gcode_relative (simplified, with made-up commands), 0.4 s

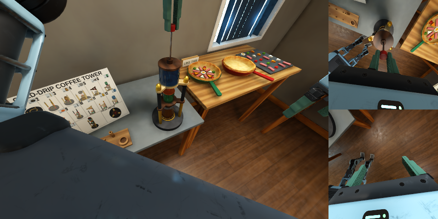R 483 -301 1102, 0 0 -100, 39 -92 0, 102. L 549 145 1255, -1 -1 -100, 82 -58 -1, 20. Base. Head 20 52. Camera 158 26 1358, 58 21 -78, 34 -94 0

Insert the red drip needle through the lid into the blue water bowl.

T2 G91 G1 X-0.1 Y0.4 Z-44.9 A-0.4 B0.3 C0.0 S15.6
